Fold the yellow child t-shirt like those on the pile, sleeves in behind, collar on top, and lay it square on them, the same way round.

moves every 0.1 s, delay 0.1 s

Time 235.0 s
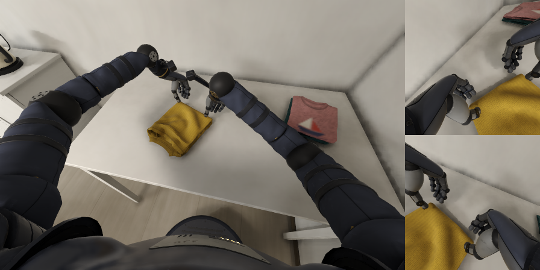C555 R503620366472596496535514593029t515525624i521569625m504569625r488569622l472571609e569600300 L474621387509596473435486426029t515475624i521431625m504431625r488430621l472428609e408571317 E506554

hold
R500501501 L501501500
R500502502 L502502501
R500505502 L502504502
R500507502 L502506501
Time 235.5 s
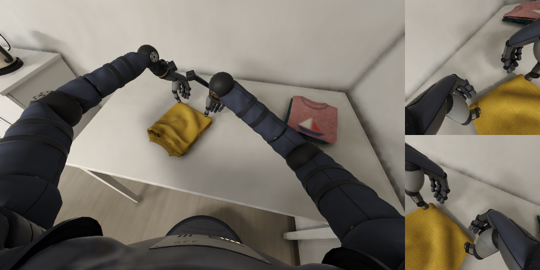C555 R503621367473596496535514593029t515525624i521569625m504569625r488569622l472571609e569600300 L474621388509596474435486426029t515475624i521431625m504431625r488430621l472428609e408571318 E506554

R500510501500501500500 L501509500501499500500
R500512500 L500511500
R500514500 L500514500500500500500
R500515500 L501516500
R500510500 L500510500
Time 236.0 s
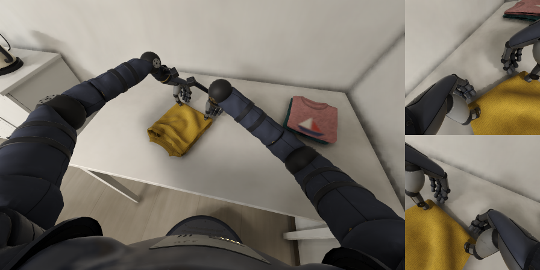C555 R503628367473596496536514592029t515525624i521569625m504569625r488569622l472571609e569602299 L475628388509596474435486425029t515475624i521431625m504431625r488430621l472428609e409574317 E506554

R500503500
hold
L500500500
hold
R500502500 L500502500
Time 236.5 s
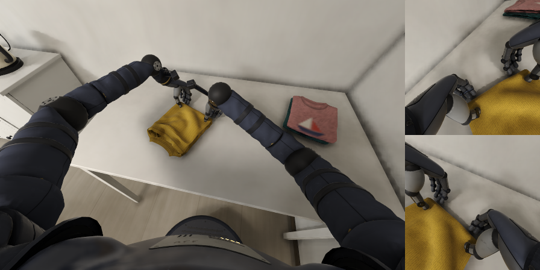C555 R503629367473596496536514592029t515525624i521569625m504569625r488569622l472571609e568603298 L475629388509596474435486425029t515475624i521431625m504431625r488430621l472428609e410575317 E506554

R500504500 L500504500
R500504500 L500504500
R501503500 L500503500
R501503499 L500503500
R500503499 L501503499
